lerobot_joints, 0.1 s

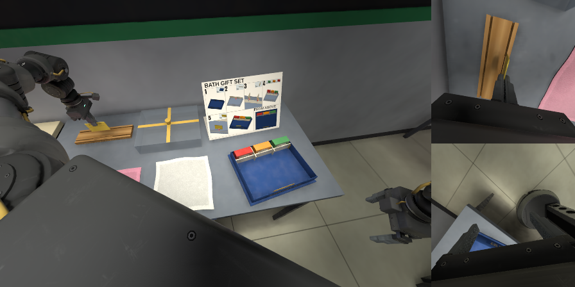R joints 104 58 -118 127 -73 -3 66, 400 -374 165, 0 0 -100, -100 0 0, 110. L joints 97 78 -122 48 -71 18 8, 336 794 130, 1 0 -100, -82 -57 -1, 1. Torso joints 793. Base. Head 25 54. Camera 116 31 680, 53 25 -81, 42 -91 0
{"right_j1.pos": 104.4, "right_j2.pos": 58.5, "right_j3.pos": -117.8, "right_j4.pos": 126.5, "right_j5.pos": -73.0, "right_j6.pos": -2.9, "right_j7.pos": 65.7, "right_grip.pos": 100, "left_j1.pos": 96.6, "left_j2.pos": 78.2, "left_j3.pos": -122.2, "left_j4.pos": 48.5, "left_j5.pos": -70.7, "left_j6.pos": 17.9, "left_j7.pos": 7.6, "left_grip.pos": 1, "t1.pos": 793.5, "forward.pos": 0.0, "left.pos": 0.0, "turn_left.pos": 0.0, "pan.pos": 25.0, "tilt.pos": 54.2}

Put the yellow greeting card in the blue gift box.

{"right_j1.pos": 104.4, "right_j2.pos": 58.4, "right_j3.pos": -117.8, "right_j4.pos": 126.4, "right_j5.pos": -73.0, "right_j6.pos": -2.9, "right_j7.pos": 65.7, "right_grip.pos": 100, "left_j1.pos": 99.1, "left_j2.pos": 79.1, "left_j3.pos": -117.8, "left_j4.pos": 60.2, "left_j5.pos": -74.2, "left_j6.pos": 10.9, "left_j7.pos": 18.9, "left_grip.pos": 0, "t1.pos": 793.4, "forward.pos": 0.0, "left.pos": 0.0, "turn_left.pos": 0.0, "pan.pos": 24.9, "tilt.pos": 54.2}
